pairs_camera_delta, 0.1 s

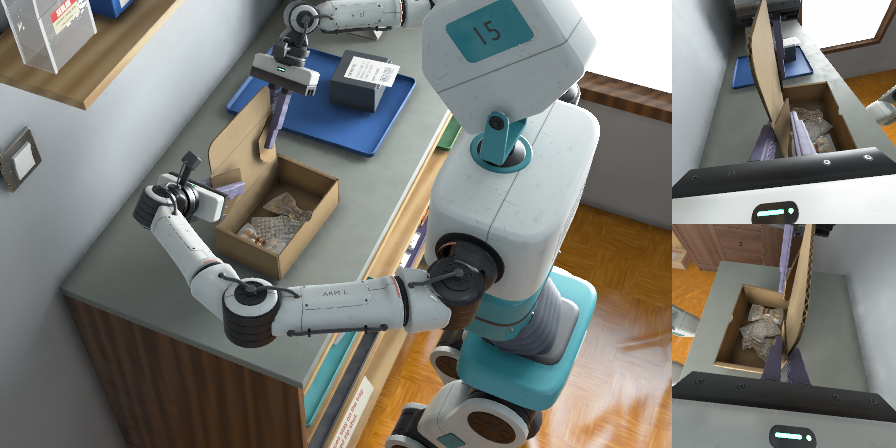R -144 -169 1826, -29 92 25, -88 -36 31, 8. L -206 -76 1755, 40 -19 90, 88 36 -32, 24. Base. Camera 2309, -1 -64 -77

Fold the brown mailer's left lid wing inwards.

R: position x=+0 y=+0 z=+0 rotation rx=-0.1 ry=-0.1 rz=-0.1 grip=-8 | L: position x=+0 y=-1 z=+0 rotation rx=+0.1 ry=-0.3 rz=-0.1 grip=-21 | base forward=+0 left=+0 turn_left=+0.0
